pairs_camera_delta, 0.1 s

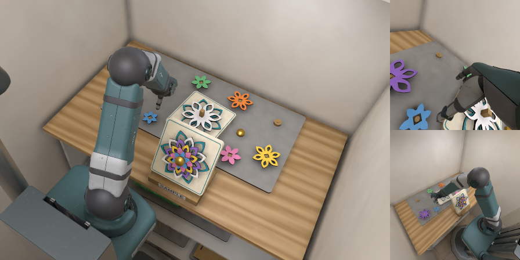R -117 -128 1460, -20 53 83, 45 -70 56, 66, tips 15 -8 124, 15 101 125, 7 44 74. Base. Camera 1209, 7 -59 -81

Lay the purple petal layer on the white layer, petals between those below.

position x=-53 y=-13 z=+9 rotation rx=+2.9 ry=-3.1 rz=+3.8 grip=-1 thumb thumb_x=+0 thumb_y=+0 thumb_z=+0 index index_x=+0 index_y=+0 index_z=+0 middle middle_x=+0 middle_y=+0 middle_z=-1 | base forward=+0 left=+0 turn_left=+0.0
